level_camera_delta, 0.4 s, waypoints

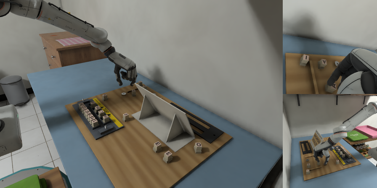R -86 435 896, -1 100 -2, 100 1 -9, 26, tips 21 34 177, 22 99 178, 9 62 106, -14 57 94, -30 55 85. Base. Camera 511, 0 49 87, 100 0 0

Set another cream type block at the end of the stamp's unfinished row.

R576502584503452499499t500501500i500500500m499500500r500500500l500500500
